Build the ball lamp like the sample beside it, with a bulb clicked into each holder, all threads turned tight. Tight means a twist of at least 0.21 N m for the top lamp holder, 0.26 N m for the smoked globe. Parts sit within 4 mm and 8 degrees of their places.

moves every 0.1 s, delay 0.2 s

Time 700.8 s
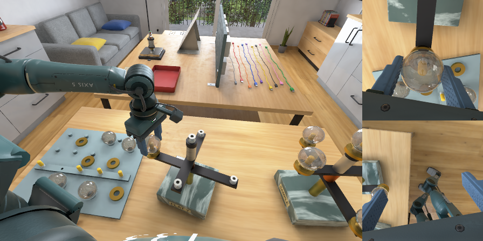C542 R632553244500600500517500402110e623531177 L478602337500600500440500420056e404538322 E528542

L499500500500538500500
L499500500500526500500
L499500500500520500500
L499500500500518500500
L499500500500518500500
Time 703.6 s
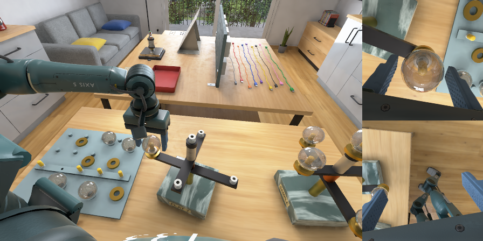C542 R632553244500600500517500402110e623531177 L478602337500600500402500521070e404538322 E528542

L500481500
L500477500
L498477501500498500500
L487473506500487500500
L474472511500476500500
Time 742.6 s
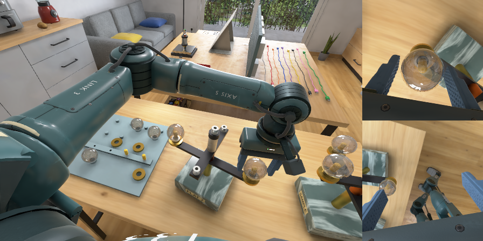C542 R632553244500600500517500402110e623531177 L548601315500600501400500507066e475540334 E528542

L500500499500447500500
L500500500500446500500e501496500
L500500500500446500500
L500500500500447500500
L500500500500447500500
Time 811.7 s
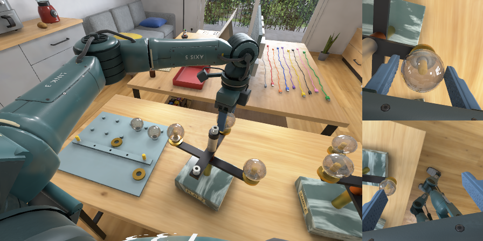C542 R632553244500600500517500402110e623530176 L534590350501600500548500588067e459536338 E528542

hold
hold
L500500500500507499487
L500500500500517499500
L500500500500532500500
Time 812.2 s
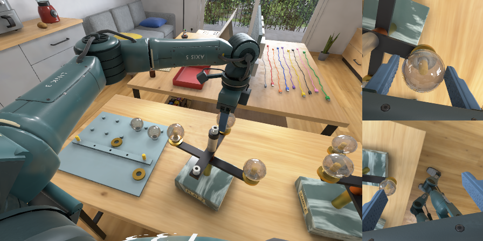C542 R632553244500600500517500402110e623530177 L534590350500600500545500589067e459536338 E528542

L500500500500544500500
L500500499500550500500
L500500499500552500500
L500500499500553500496
L500500499500552500500
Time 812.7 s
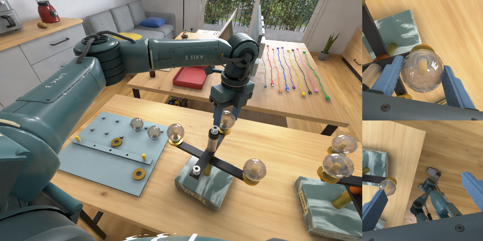C542 R632553244500600500517500402110e623530176 L534590350500600500592499538057e459537338 E528542

L500500499500552500500e501498500
L500500499500552500500
L499500499500552500500
L499500499500553500500
L499500499500553500500
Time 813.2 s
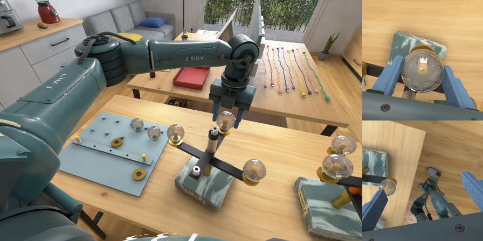C542 R632554244500600500517500402110e623530176 L534591350500600500584500445057e459537338 E528542

L499500499500552500500
L499500499500552500500
L499500499500552500500
L499500500500552500500
L499500500500552500500
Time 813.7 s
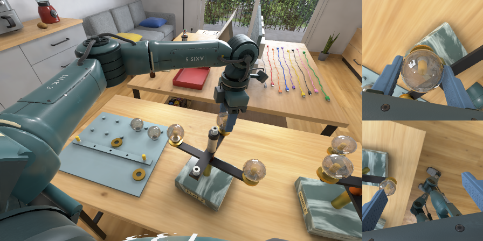C542 R632554244500600500517500402110e623531176 L534591350500600500501500400057e459538338 E528542

L499500500500552500500
L499500500500550500500
L499500500500538500500
L499500500500525500500
L499500500500518500500
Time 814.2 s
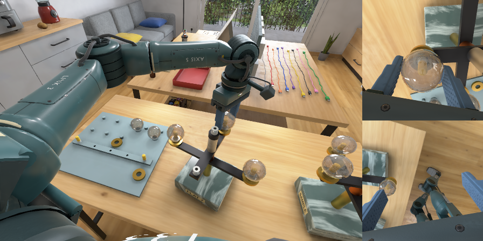C542 R632554244500600500517500402110e623531176 L534591350500600500420500439057e459538338 E528542

L499500500500517500500
L499500500500517500500
L500500500500517500500
L500500500500518499500
L499500500500518499500
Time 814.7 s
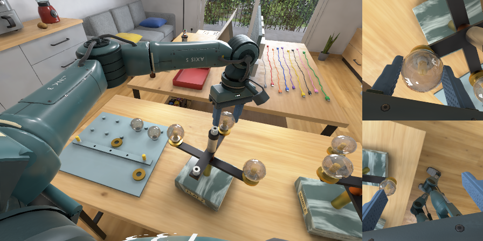C542 R632554244500600500517500402110e623530176 L534591350500600500404500470057e459539338 E528542

L499500500500518499500
L500500500500519499500
L500500500500519499500
L500500500500518499500
L500500500500518499500
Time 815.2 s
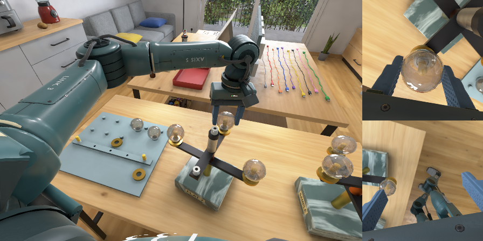C542 R632554244500600500517500402110e623531176 L534591350500600500400500505057e459539338 E528542

L499500500500518500504
L500500500500493500500
hold
hold
hold
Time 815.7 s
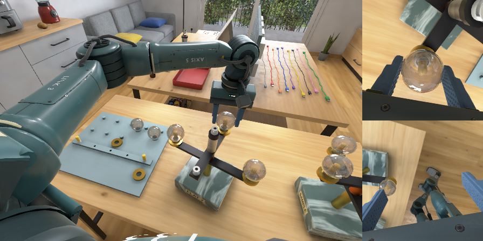C542 R632554244500600500517500402110e623531176 L534591350500600500401500517057e459539338 E528542

hold
L500500500500501500504
L500500500500504500500
L500500500500506500500
L500500500500507500500
hold
L500500500500503500500
hold
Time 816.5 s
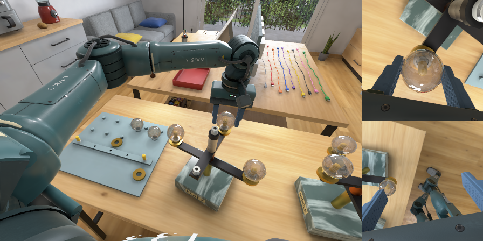C542 R632554244500600500517500402110e623531176 L534591350500600500402500521056e459539338 E528542

hold
L500500500500502500514
hold
L500499500
hold
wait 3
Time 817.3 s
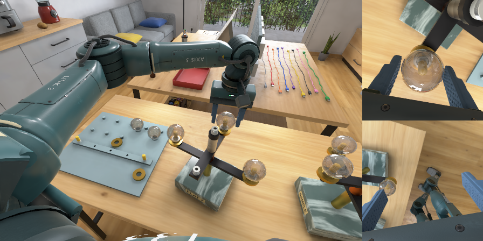C542 R632554244500600500517500402110e623531176 L534591350500600500403500523066e459539338 E528542

hold
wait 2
L500491500
L500481500
L500476500
L498476499500499500500
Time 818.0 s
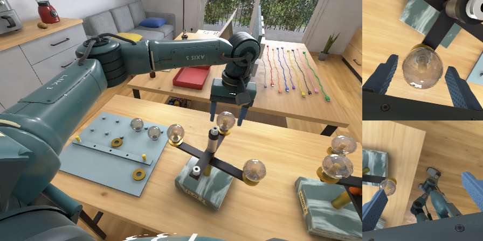C542 R632554244500600500517500402110e623531176 L534588350500600500403500524070e459538338 E528542

L485472495500496500500
L469470490500492500500
L455479485500490500500
L447492481499489500500
L445504479499488500500
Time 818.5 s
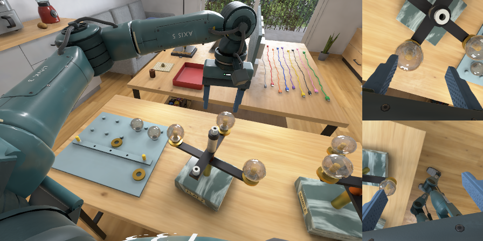C542 R632554244500600500517500402110e623531176 L525574347500600501401500516070e453532338 E528542

L446513478499488500500
L448522478499489501500
L450528479499489501500
L454534483499488500500
L457539486499488500500
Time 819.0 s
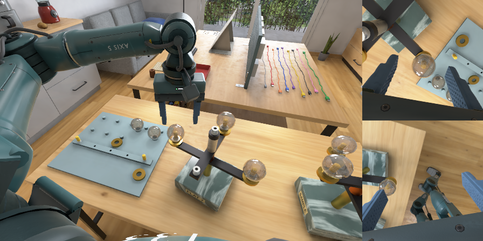C542 R632554244500600500517500402110e623531176 L496579336500600500400500495070e424535333 E528542

L461543491499489501500
L465547495500489501500
L469549500500489500500e473507478
L471550503500489500500e481505482
L474549507500489500500
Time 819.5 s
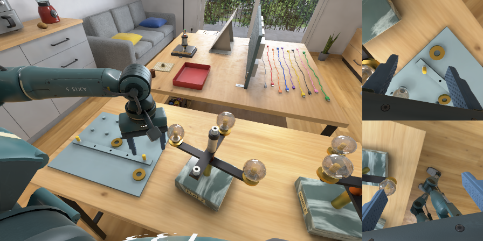C542 R632554244500600500517500402110e623530176 L475603331500600500404500473070e402542320 E528542

L477547509500490500500
L482539508500491500500
L488529506500493500500
L494516504
hold
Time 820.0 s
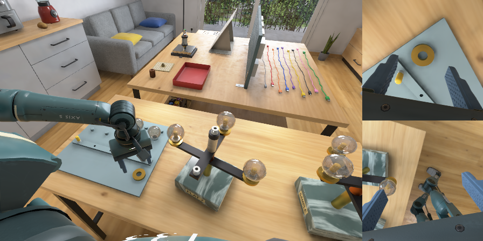C542 R632553244500600500517500402110e623530176 L463627335500600500410500456070e395546314 E528542

hold
hold
hold
L501513501500500500490
L501525502
L500529501
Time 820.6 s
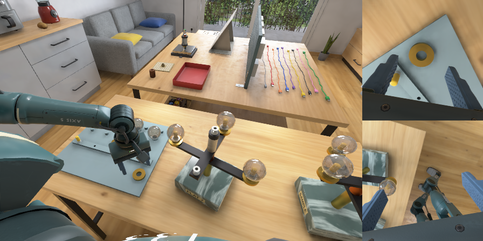C542 R632554244500600500517500402110e623530176 L462630336500600500411500455070e395546314 E528542

L500524501
L499514500
hold
L500500500
hold
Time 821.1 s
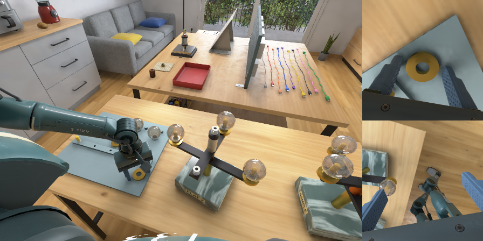C542 R632554244500600500517500402110e623530176 L462641336500600500411500455060e398551316 E528542

L500500500500500500480
hold
hold
hold
L500498500500499500496
L502489499500496500500
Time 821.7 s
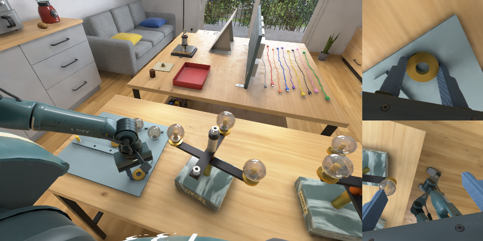C542 R632554244500600500517500402110e623530176 L462641336500600500411500455042e398551316 E528542

L504477498500491500500
L509468493500481500500
L514463487500472500500
L518461485500468501500
L520462484500467501500
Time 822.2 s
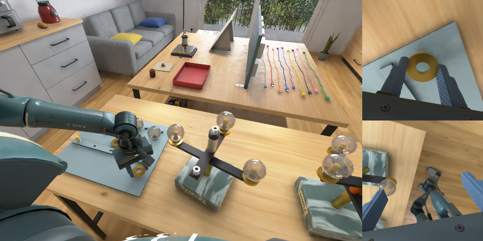C542 R632554244500600500517500402110e623530176 L464633335500600500419500441042e397548315 E528542

L522463484500466500500e510493510
L523465484500466500500
L525466484499466500500
L526468483499466500500
L529469484500466501500
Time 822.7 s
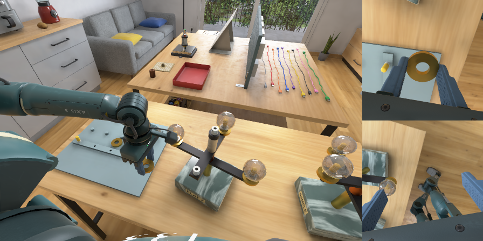C542 R632554244500600500517500402110e623530176 L475612326500600501468501405042e400545319 E528542

L531471484500467501500
L533473485500467500500
L533476485500467500500e538491520
L529480487500471500500
L523485490500478500500
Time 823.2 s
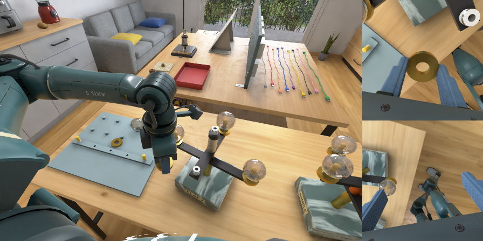C542 R632554244500600500517500402110e623530176 L491596317500600501529501404042e416544330 E528542

L513492494500487500500
L505497498
hold
hold
hold
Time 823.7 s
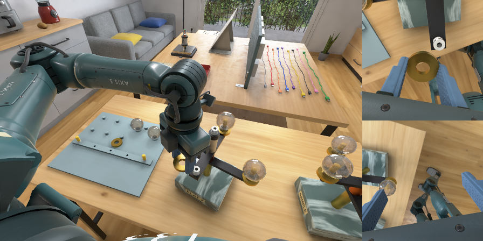C542 R632554244500600500517500402110e623531176 L501589313500600501559501419042e429541335 E528542

hold
hold
L499501500
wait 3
L512502501
L523506501
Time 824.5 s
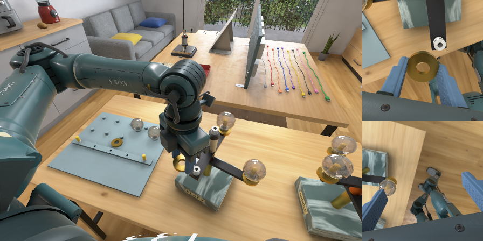C542 R632554244500600500517500402110e623531176 L501589313500600501559501419042e429541335 E528542

L523510501499500500500
L516512501
L507509500
L502503500
hold
